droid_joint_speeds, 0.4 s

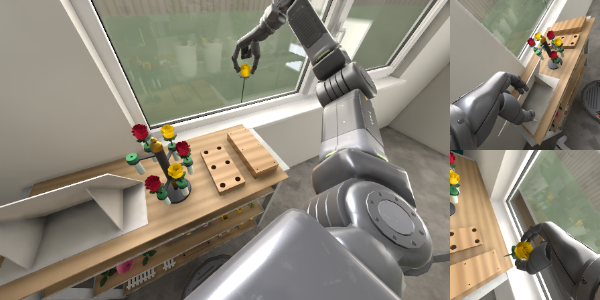R joints 101 61 -65 60 96 -91 -28, 520 -471 383, -1 0 -100, 86 50 -1, 41, tips 15 18 125, 24 73 125, 6 74 125, -9 41 61, -21 40 55. L joints 107 80 -62 118 116 -90 2, 313 297 403, 0 0 -100, -71 71 0, 46, tips 15 -16 124, 24 -77 125, 6 -78 125, -10 -40 66, -21 -39 59. Torso joints 377. Base. Head -35 47. Camera 57 -47 590, 56 -40 -73, -58 -82 0

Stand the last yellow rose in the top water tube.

[0.20, -0.16, 0.04, 0.40, -0.03, -0.15, 0.61, 0.73, 0.000, 0.000, 0.000, 0.000, 0.000, 0.000, 0.000, 0.000, 0.000, 0.000, 0.000, 0.000, 0.000, 0.000, 0.000, 0.00, 0.00, 0.00, 0.00, 0.00, 0.00, 0.00, 0.51, 0.000, 0.000, 0.000, 0.000, 0.000, 0.000, 0.000, 0.000, 0.000, 0.000, 0.000, 0.000, 0.000, 0.000, 0.000, -0.001, 0.000, 0.000, 0.000, 0.00, 0.00]
